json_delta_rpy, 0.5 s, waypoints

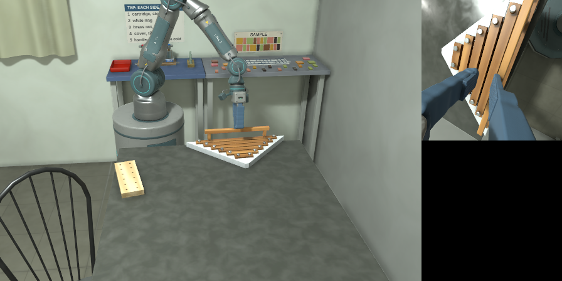R 409 251 846, 27 -11 -96, -90 33 -29, 25. Base. Camera 1701 -596 1584, -78 43 -46, 48 88 0

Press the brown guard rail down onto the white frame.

{"arm": {"position": {"x": -3.6, "y": -0.5, "z": -16.7}, "rotation": {"roll": -0.2, "pitch": 0.1, "yaw": 0.0}}, "base": {"forward": 0.0, "left": -0.1, "turn_left": 0.0}}
